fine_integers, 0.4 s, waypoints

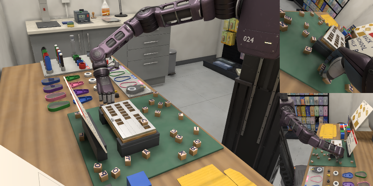R 464 -377 35, 0 0 -100, 29 96 0, 14, tips 13 21 104, 13 58 105, 6 37 62, -9 34 55, -18 32 50. Base. Camera 867 297 491, -57 -68 -46, -77 64 0
46429,-37676,3523,-4633,-31044,-66,1424,1282,2068,10445,1290,5816,10544,556,3687,6236,-859,3405,5538,-1811,3249,5007,0,0,0

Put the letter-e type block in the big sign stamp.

46423,-37736,3025,-4644,-31006,-20,1381,1284,2279,10445,1287,5576,10543,474,3642,6175,-863,3408,5533,-1786,3247,5019,16,38,0
